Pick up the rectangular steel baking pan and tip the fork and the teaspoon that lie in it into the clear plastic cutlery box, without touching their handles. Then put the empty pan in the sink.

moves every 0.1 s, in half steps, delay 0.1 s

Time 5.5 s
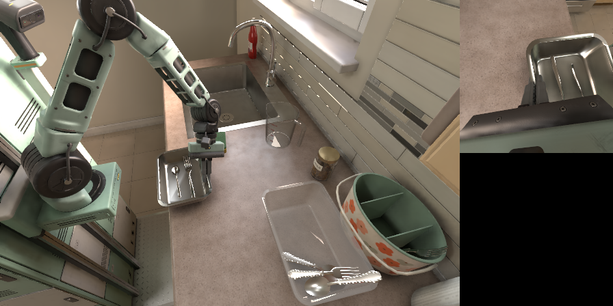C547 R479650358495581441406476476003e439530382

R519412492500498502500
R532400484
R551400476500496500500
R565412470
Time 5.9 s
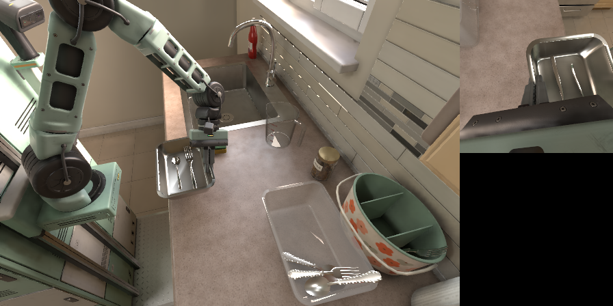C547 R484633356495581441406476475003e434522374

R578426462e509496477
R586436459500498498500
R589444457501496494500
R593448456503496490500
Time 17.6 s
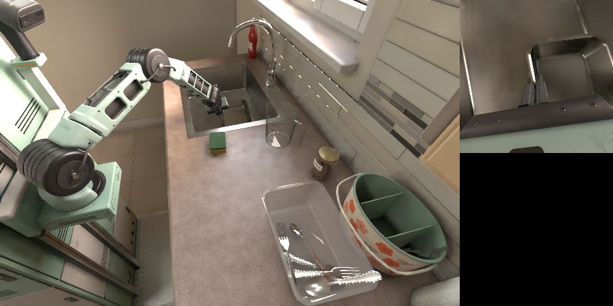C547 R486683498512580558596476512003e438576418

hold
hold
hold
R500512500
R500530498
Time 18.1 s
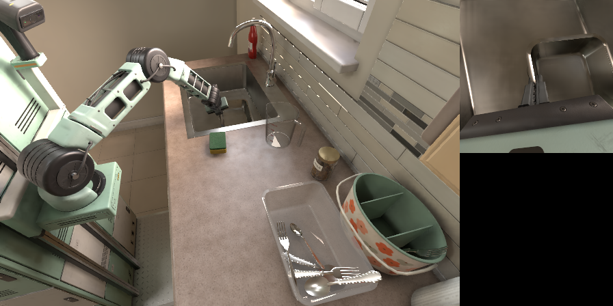C547 R486683498513580558596476512003e438576418

R498538498
R498532500
R500526500
R500520498
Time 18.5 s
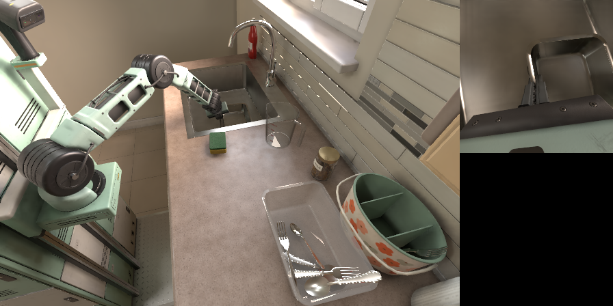C547 R485691498513580558596476513003e440581418

hold
R498502500
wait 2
R498502500500500500535
hold
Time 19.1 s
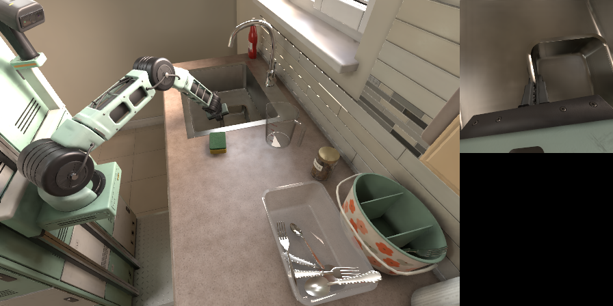C547 R486692498513580558596476512003e440583419

hold
hold
hold
hold
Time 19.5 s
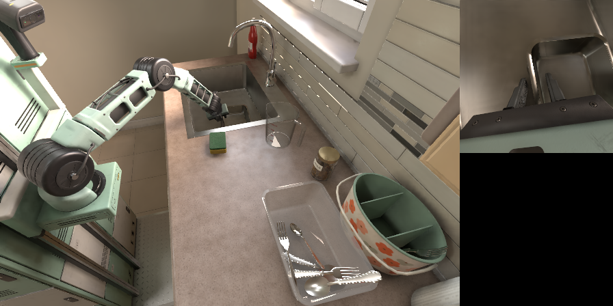C547 R486693498513580558596476512038e440584419

R496484500
R490462501
R482432504
R474410503
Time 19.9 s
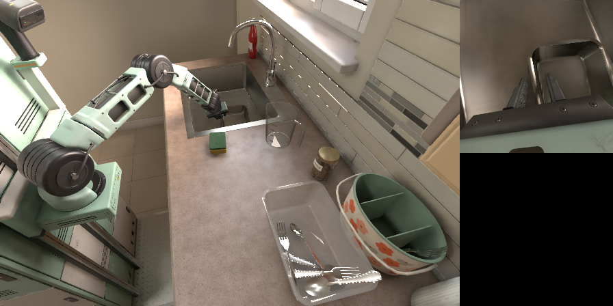C547 R485688498513580558596476512038e439581419

R472396501500500500540
R471394497500500500540
R471394492500500500540
R472396485498500500540
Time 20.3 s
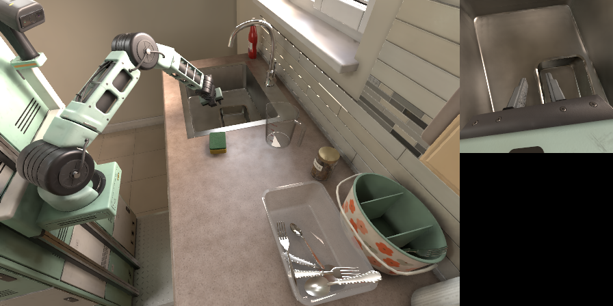C547 R479668499513580558596476512038e432565417

R475404481498500500540
R477422481500500500540
R486446484500500500532
R495474491
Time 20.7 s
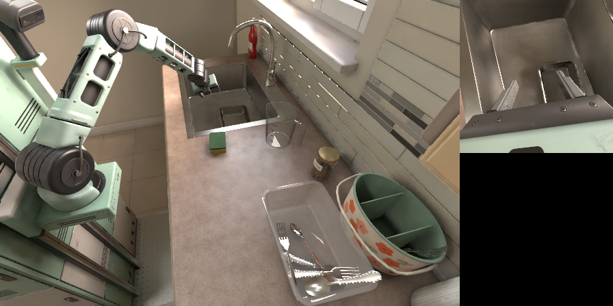C547 R475650495513580558596476512089e423550412

hold
hold
hold
hold
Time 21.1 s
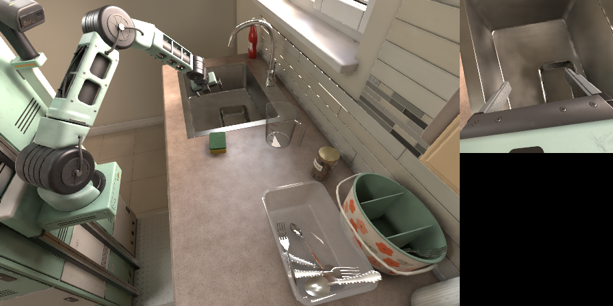C547 R474648494513581558596476512110e422547411

hold
hold
hold
hold
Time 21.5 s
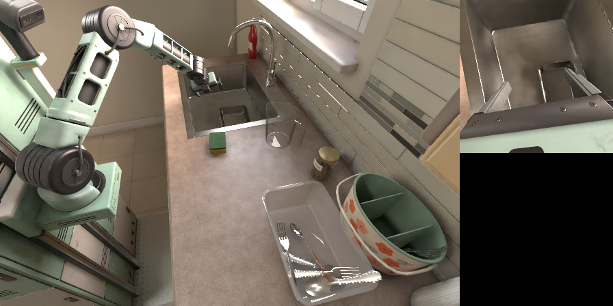C547 R474648494513581558596476512110e422548411

hold
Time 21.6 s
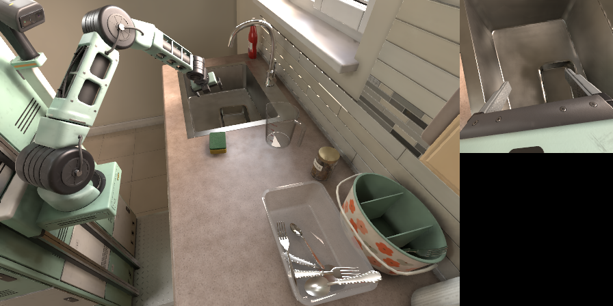C547 R474648494513581558596476512110e422548411

hold
hold
hold
hold
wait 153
done
